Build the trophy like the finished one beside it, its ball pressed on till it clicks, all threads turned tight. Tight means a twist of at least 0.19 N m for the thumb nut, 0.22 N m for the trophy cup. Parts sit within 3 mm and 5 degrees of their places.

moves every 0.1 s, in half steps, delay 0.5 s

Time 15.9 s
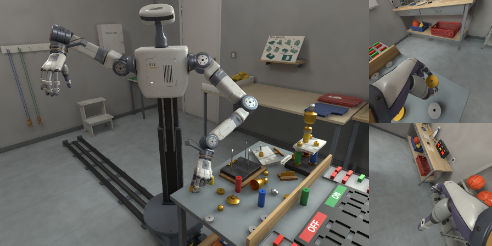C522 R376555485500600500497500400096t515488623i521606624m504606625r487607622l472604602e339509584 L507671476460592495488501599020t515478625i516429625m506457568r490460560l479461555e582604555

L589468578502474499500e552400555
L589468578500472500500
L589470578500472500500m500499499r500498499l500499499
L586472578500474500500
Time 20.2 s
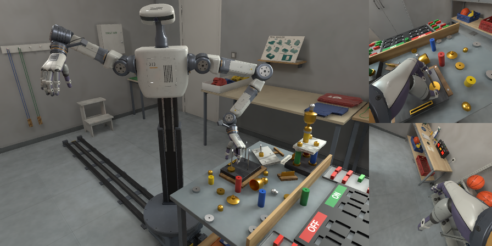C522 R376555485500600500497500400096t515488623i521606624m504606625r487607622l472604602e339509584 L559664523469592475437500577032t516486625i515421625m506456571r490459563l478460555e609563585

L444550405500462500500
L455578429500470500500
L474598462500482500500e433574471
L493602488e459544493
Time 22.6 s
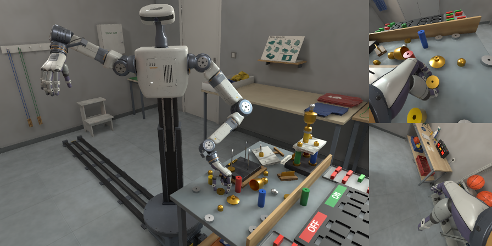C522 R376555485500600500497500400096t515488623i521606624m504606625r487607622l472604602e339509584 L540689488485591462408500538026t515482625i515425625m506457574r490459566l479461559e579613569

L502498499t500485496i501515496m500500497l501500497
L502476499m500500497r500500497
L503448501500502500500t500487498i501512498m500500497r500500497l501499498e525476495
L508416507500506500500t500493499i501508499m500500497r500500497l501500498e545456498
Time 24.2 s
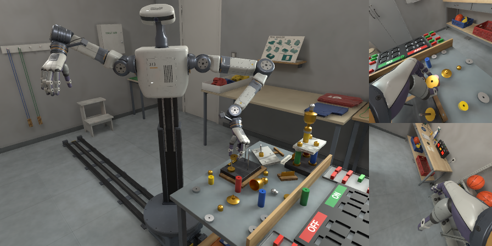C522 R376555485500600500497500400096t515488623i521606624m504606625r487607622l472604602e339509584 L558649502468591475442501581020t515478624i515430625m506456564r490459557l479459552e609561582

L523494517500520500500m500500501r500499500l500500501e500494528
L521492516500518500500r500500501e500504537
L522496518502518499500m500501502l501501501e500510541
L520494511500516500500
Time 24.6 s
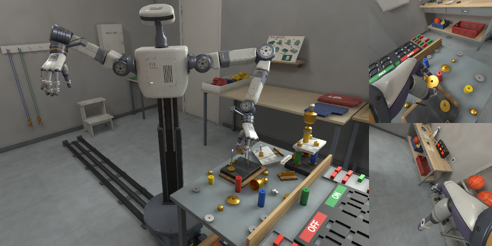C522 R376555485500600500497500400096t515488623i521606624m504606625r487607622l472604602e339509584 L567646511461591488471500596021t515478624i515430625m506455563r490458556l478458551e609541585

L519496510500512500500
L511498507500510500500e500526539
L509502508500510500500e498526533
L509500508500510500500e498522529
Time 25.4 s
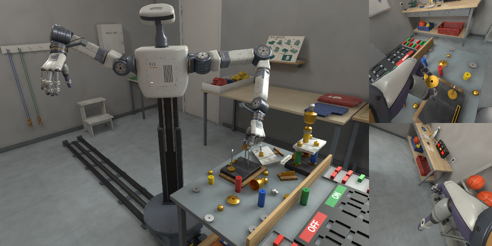C522 R376555485500600500497500400096t515488623i521606624m504606625r487607622l472604602e338508584 L575644517460592497493500600021t515479624i515429625m506456565r490457557l479459552e609544600

L512498509500510500500
L516502512500514500500
L520506514498518501500
L512504509
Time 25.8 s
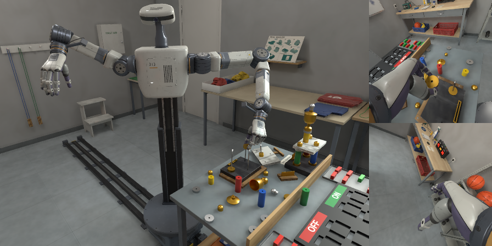C522 R376555485500600500497500400096t515488623i521606624m504606625r487607622l472604602e339509584 L578644519460592501501500600021t515479624i515429625m506456565r490457557l479459552e609548604

L505500504500504500500
hold
hold
L498514501
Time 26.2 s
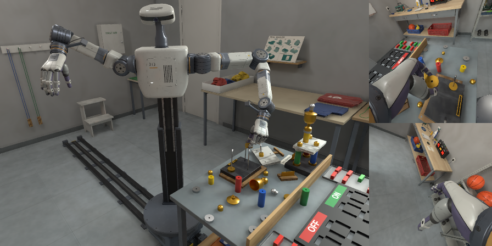C522 R376555485500600500497500400096t515488623i521606624m504606625r487607622l472604602e339509584 L581644521460592505511500599021t515479624i515429625m506456565r490457557l479459552e608550607

L498530501498500501500
L499538498
L499542498e505508469
L500552500e505506460
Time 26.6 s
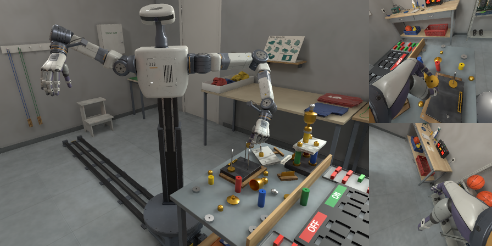C522 R376555485500600500497500400096t515488623i521606624m504606625r487607622l472604602e339509584 L582644522460591506515500599021t515479624i515429625m506456565r490457557l479459552e608551608

L498560501e505508449
L500556500e506502434
L503550501r500500501l500500501e504496426
L501548502e500498427
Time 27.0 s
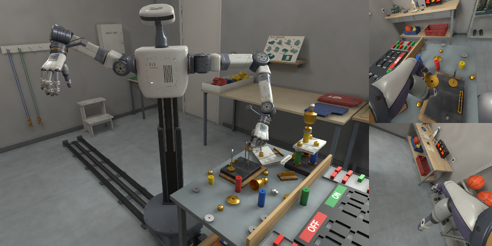C522 R376555485500600500497500400096t515488623i521606624m504606625r487607622l472604602e339509584 L581650522459591505515501599021t515479624i515429625m506456565r490457557l479459552e608554605

L500552500500500500500e496508424
L502562499t500494499e488522419
L502566499e486536432
L500556500e488534454
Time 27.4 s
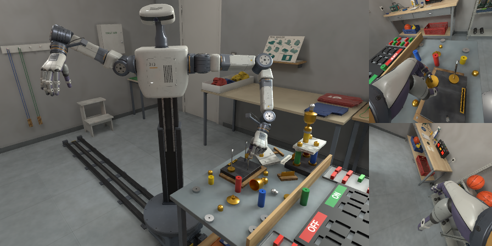C522 R376555485500600500497500400096t515488623i521606624m504606625r487607622l472604602e339509584 L581661522459591505515501599021t515479624i515430625m506456565r490457557l479459552e610555594

L500536500e493530479
L500516500e497514495
Le499500498
Lt500493499i501508498
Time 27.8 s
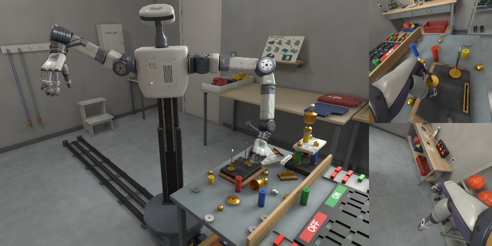C522 R376555485500600500497500400096t515488623i521606624m504606625r487607622l472604602e339509584 L581672522459591506516501599021t515478624i515430625m506456565r490458558l478459553e609556577

Lt500492499i501510498m500500499r500500499l500500499
Lt500493499i501508498
Lt500496499i501505499
Lt500499500i500501500m500500501r500500501l500500501
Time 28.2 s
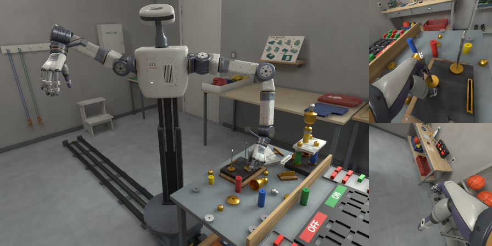C522 R376555485500600500497500400096t515488623i521606624m504606625r487607622l472604602e339509584 L581681522459591506515501599020t515478624i515430625m506456565r490458558l478459553e607562571

Lt500502500i500498500m500500501r500500501
Lt500504500i500496500e501506506
L500492500t500507500i500493500m500500502r500500501l501500501
L501470502t499508500i500493500m500501505r500502503l500500502
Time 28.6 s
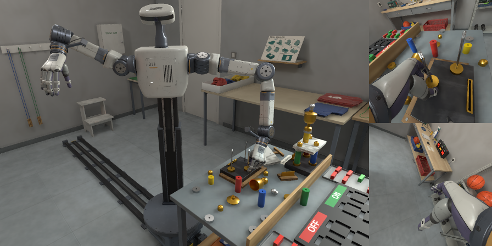C522 R376555485500600500497500400096t515488623i521606624m504606625r487607622l472604602e339509584 L581681522459591506515501599020t515479624i515430625m506456564r490458557l478459552e607562571

L500440500t500504500m500500506r500502504l500500503
L500410500t500501500i500498500m500500506r500501502l501502504
Re500500500 L498390501m500500504r500500502l501502503e511444595
L500382500m500500503r500500502l501501503e502436584
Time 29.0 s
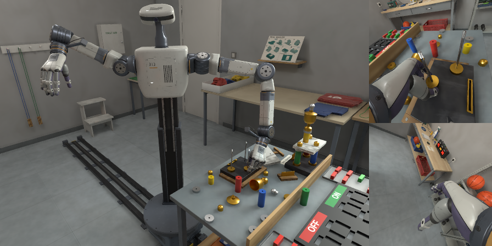C522 R376555485500600500497500400096t515488623i521606624m504606625r487607622l472604602e339509584 L581681522459591506515501599024t516480624i515427625m506456565r490458558l478459553e607562571

L507376496502494499500t500501500i500499500r500501503e495424572
L518396478500474500500r500500502
L522438467501454502500r500500502l500500501
L532482454499438503500
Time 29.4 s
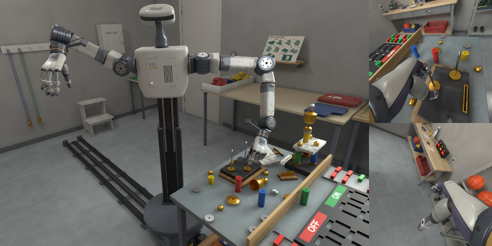C522 R376555485500600500497500400096t515488623i521606624m504606625r487607622l472604602e339509584 L581666522459591505515501599032t515486624i515421625m506456572r490460562l478460557e610555582

L535520452500430500500
L535536452500430500500e505554497
Re499502498 L535540452500430500500e505550476
L535540448500428500500
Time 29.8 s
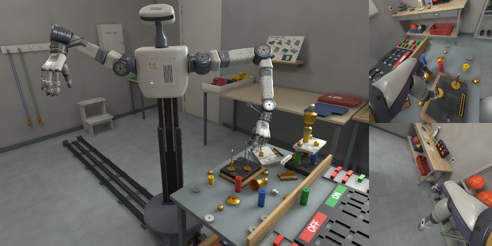C522 R376555485500600500497500400096t515488623i521606624m504606625r487607622l472604602e339509584 L583644520460591500502501600033t515486624i515420625m506456574r490460565l479461559e609542597

L535538448500428500500
L535540448502426499500
L534540446502426499500
L532542447502426499500
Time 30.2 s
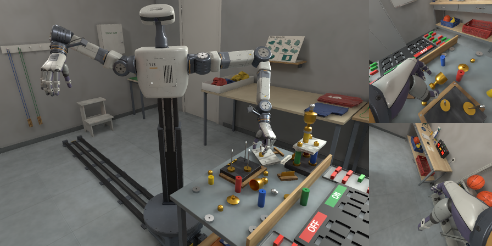C522 R376555485500600500497500400096t515488623i521606624m504606625r487607622l472604602e339509584 L591648510464591481454500589033t515486624i515420625m506456574r490460566l479461560e609546599

L534542446502426499500e475544397
L534542446502426499500e467550397
L532544447502426499500
L532540443502426499500
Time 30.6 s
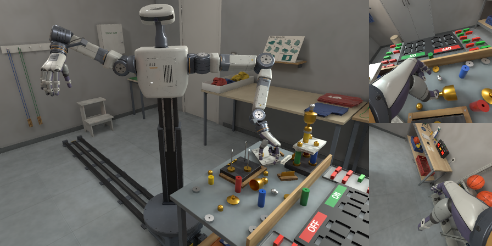C522 R376555485500600500497500400096t515488623i521606624m504606625r487607622l472604602e338509584 L599656498478591465415500552033t515486624i515420625m506456574r490460566l479461560e610553585

L530542444502426499500
L527544450502434499500
L522544458502446499500
L515540473500464500500
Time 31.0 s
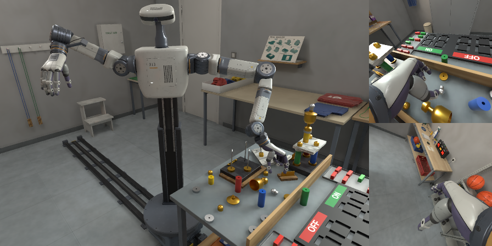C522 R376555485500600500497500400096t515488623i521606624m504606625r487607622l472604602e338509584 L608664487499591459400500501033t515486624i515420625m506456574r490460566l479461560e605562564

L506534487500480500500
L504520495500492500500
hold
hold
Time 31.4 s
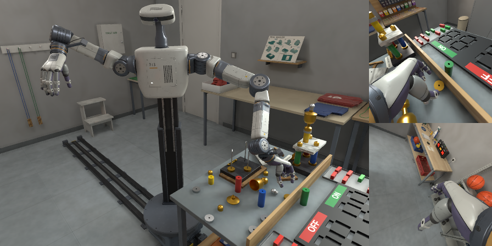C522 R376555485500600500497500400096t515488623i521606624m504606625r487607622l472604602e338509584 L614672477518591463410500457033t515486624i515420625m506456574r490460566l479461560e593574543

L501502502
L503518501e487508494
L503536501e475522489
L500542500
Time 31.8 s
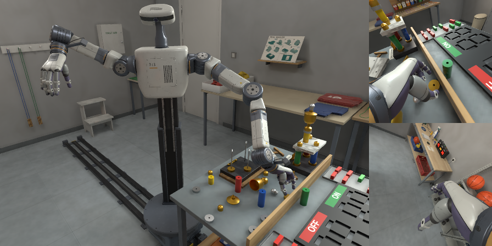C522 R376555485500600500497500400096t515488623i521606624m504606625r487607622l472604602e338509584 L617679473524591467419500441033t515486624i515420625m506456574r490460566l479461560e583582536

L501538502t500495500i500505500
L501524502
L500512500t500495500i500505500
Lt500496500i500505500
Lt500496500i500505500
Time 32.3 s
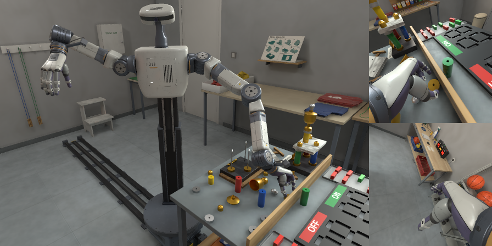C522 R376555485500600500497500400096t515488623i521606624m504606625r487607622l472604602e338509584 L617682473524591467419500441033t515486624i515420625m506456574r490460566l479461560e581584534

Li500505500
Lt500496500i500505500
Li500505500
Li500503499
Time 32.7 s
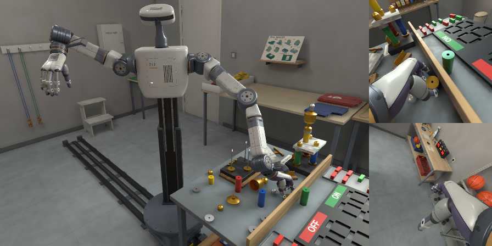C522 R376555485500600500497500400096t515488623i521606624m504606625r487607622l472604602e338509584 L617688473524591467419500441027t515483624i515424625m506456574r490460566l479461560e576589533

L500496500t500492499i501508498m500500498r500500498l500500498
L500476500t501486497i502513496m500500497r500500497l501500497
L499450503500502500500t500490498i501509498m500500497
L495418515500508500500t500495499i500504499m500500497r500500497l501499497
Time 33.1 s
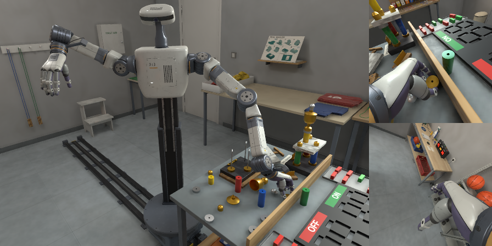C522 R376555485500600500497500400096t515488623i521606624m504606625r487607622l472604602e338509584 L617689473524591467419500441021t515479624i515430626m506456574r490460566l479461560e576589533

L487400530500518500500m500500497r500500497e585410553
L481400552498528501500t501493499i501506499m500500497l500500498e587408572
L472412569500536500500t501491498i501509498m500500497r500500497l500500498
L465426587500546500500t501490498i501510498m500500497l500500498
